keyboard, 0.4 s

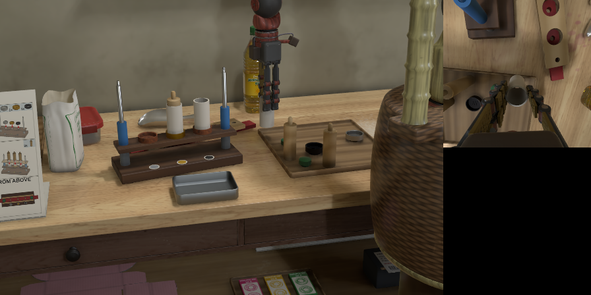R 112 619 1814, 0 100 -1, -35 1 94, 40. Camera 742, -1 39 92, 100 3 0

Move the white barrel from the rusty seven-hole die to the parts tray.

> d20 f17 w5 x10
